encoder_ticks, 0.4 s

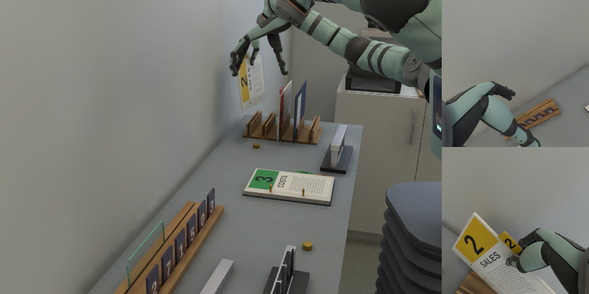R joints 39 82 6 65 105 -107 42, 485 -628 241, -6 14 -99, 92 -37 -11, 0, tips 13 35 104, 17 46 105, 4 46 105. L joints 131 39 -84 93 121 -100 114, 483 -40 343, 0 0 -100, -100 0 0, 81, tips 13 10 103, 18 -89 104, 3 -90 105. Torso joints 238. Base. Camera 535 1003 571, 2 -93 -35, -100 -3 1
2492,2978,2119,2786,3238,830,2522,0,13,35,104,17,46,105,4,46,105,3543,2488,1088,3101,3420,915,3340,81,13,10,103,18,-89,104,3,-90,105,238,0,0,2048

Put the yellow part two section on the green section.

2679,2993,1916,2803,3467,641,2976,0,19,73,78,16,20,89,4,33,97,3545,2488,1088,3102,3421,914,3341,81,13,10,103,18,-89,104,3,-90,105,238,0,0,2048
